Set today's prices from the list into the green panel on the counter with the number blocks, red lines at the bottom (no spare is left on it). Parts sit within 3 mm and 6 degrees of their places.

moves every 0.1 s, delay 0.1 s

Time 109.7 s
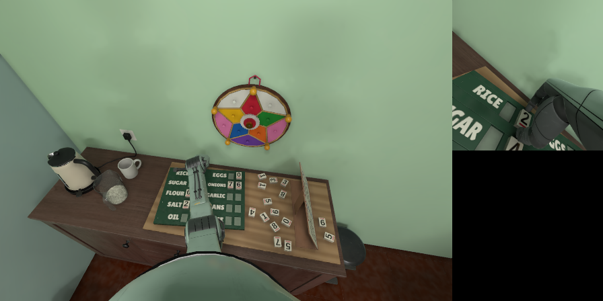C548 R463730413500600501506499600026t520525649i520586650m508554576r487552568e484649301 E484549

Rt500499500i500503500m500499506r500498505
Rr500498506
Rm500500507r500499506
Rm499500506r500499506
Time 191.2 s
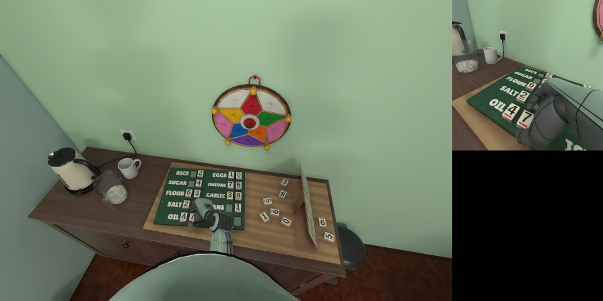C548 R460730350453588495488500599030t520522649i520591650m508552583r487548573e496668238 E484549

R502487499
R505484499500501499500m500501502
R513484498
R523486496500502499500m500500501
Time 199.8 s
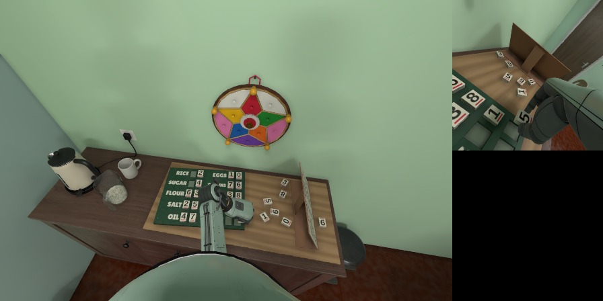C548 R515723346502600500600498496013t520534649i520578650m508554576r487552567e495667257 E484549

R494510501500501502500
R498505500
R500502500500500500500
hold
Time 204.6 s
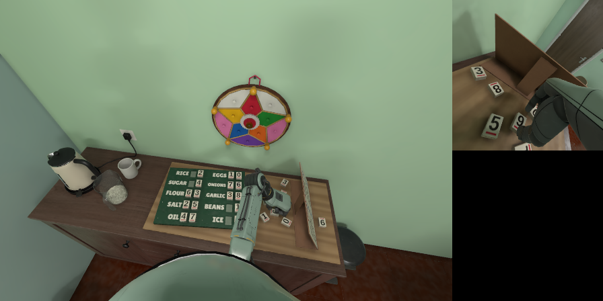C548 R558727358500600500599500484021t519528649i520585651m508552589r487548580e505662276 E484549

Rt500501500i500499500
R499502500500501500500t500497500i499502499
R499505500500502500500t500494500i499506499
R500507500
R500508500500501500500
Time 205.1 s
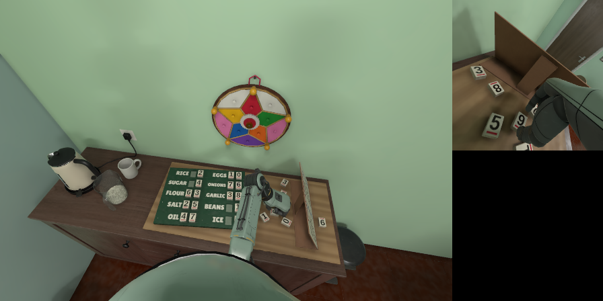C548 R558728358500600500598500483024t519526649i520586650m508552589r487548580e505662277 E484549

R500509500i500501500
R500510500
R500508500
R500506500
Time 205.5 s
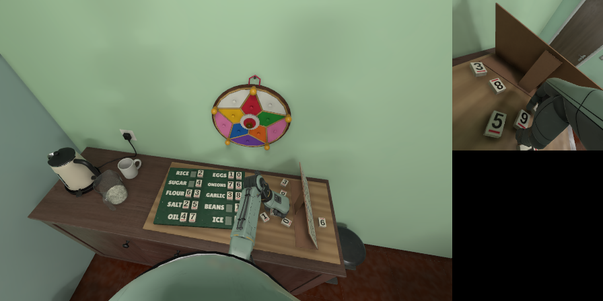C548 R558732358500600500598500482030t519523649i520590650m508552589r487548580e505662278 E484549

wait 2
R500500500
hold
Rt500502500i500499500
Rt500506500i500496500
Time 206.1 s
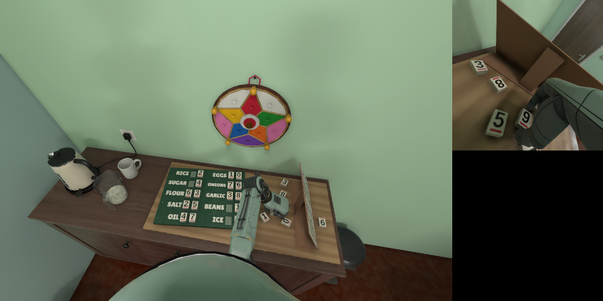C548 R558734358500600500598500482030t519522649i520590650m508552589r487548580e505661278 E484549

hold
Rt500505500i500496500
Rt500504500i500496500
Rt500504500i500496500
Rt500502500i500498500
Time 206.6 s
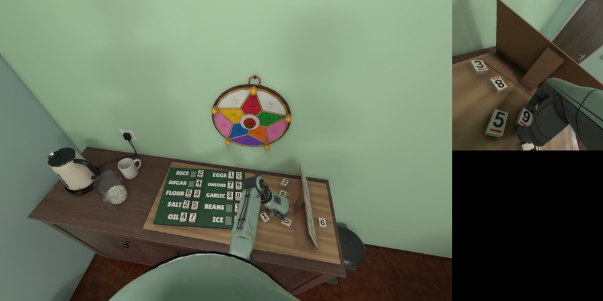C548 R558734358500600500598500482022t520529649i520586650m508552589r487548580e505661278 E484549

Rt501506498i501494499m500500498r500501498
Rt501511497i501489498m500500496r500500496
Rt501512497i502488498
R500499500i501487498m500500496r500500496
R500493500t500512498m500500496r500500497
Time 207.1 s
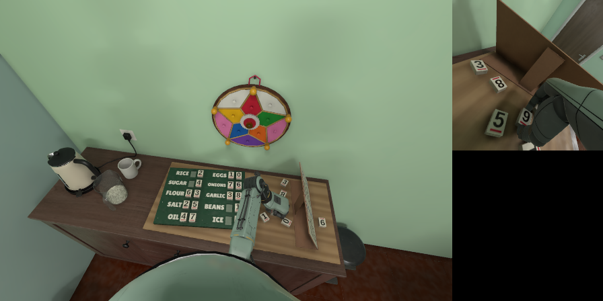C548 R558734358500600500598500482019t520530648i520585650m508552586r487548576e505661278 E484549

R499486500m500500496r500500497
R498480500500499500500m500500496r500501497
R496478500500496500500
R490480501500491500500m500500496r500501497
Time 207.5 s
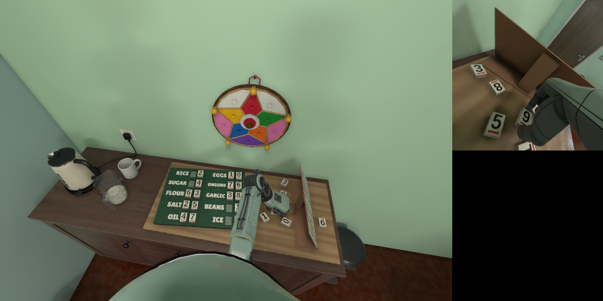C548 R558728358500600500598500482019t519530649i520585650m508552581r487548573e505662277 E484549

R483485501500486500500
R475490502500479500500m500501497r500501497
R469494503500473500500
R465497503500470500500
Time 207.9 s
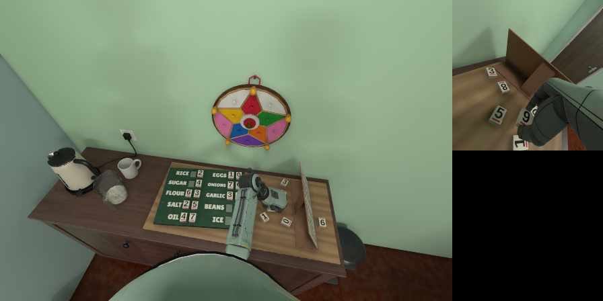C548 R551721359500600500600500504020t519530649i520585650m508553577r487550569e502664269 E484549

R464499503500468500500t502512497m500501499r500502499
R464500503500467500500
R464501503500468501500
R463501503500468501500
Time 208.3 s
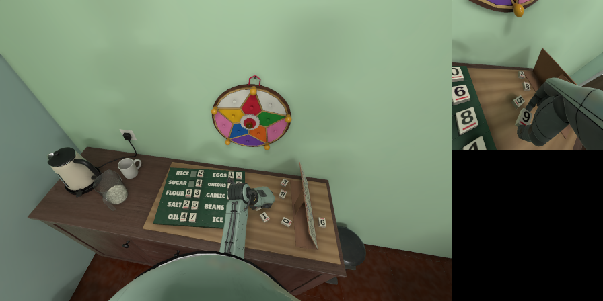C548 R535720360501600500587499550020t520530648i520585650m508554576r487552568e498667257 E484549

R463501504501468501500
R463501503501468501500
R464502503500468501500
R466504503500470501500
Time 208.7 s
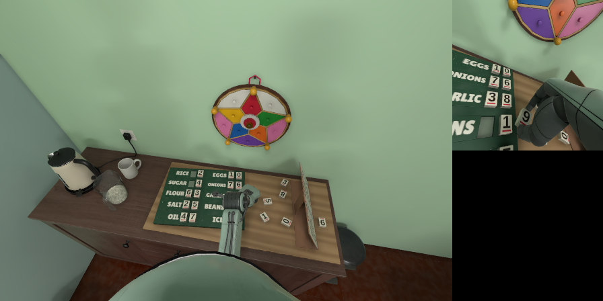C548 R519720362501600500553499585020t520530648i520585650m508554576r487552567e497668248 E484549

R469505504501473501500
R476508503500478502500
R483510501500484502500
R490510501500491501500
